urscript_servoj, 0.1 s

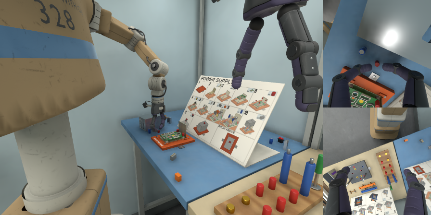R joints 124 7 -116 93 -67 33 85, 393 -114 309, 0 0 -100, 0 100 0, 126, tips 0 -74 146, 0 74 147. L joints 76 67 -121 104 -47 -16 1, 258 440 11, 0 0 -100, 52 85 0, 21, tips 0 19 130, 0 -18 130. Torso joints 638. Base. Camera 238 -349 350, 5 96 -27, 100 -6 -3
servoj([2.1660, 0.1162, -2.0211, 1.6183, -1.1699, 0.5685, 1.4834]) # right
rq_move(0) # right
set_thumb([0.000, -0.074, 0.146]) # right
set_index([0.000, 0.074, 0.147]) # right
servoj([1.3192, 1.1711, -2.1177, 1.8172, -0.8246, -0.2718, 0.0215]) # left
rq_move(213) # left
set_thumb([0.000, 0.019, 0.130]) # left
set_index([0.000, -0.018, 0.130]) # left
set_torso([0.638])
set_base([0.000, 0.000, 0.0000])

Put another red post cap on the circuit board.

servoj([1.2903, 1.1534, -2.1207, 1.7905, -0.7925, -0.2744, 0.0121]) # left
rq_move(232) # left
set_thumb([0.000, 0.013, 0.130]) # left
set_index([0.000, -0.013, 0.130]) # left
set_base([0.000, 0.000, 0.0001])
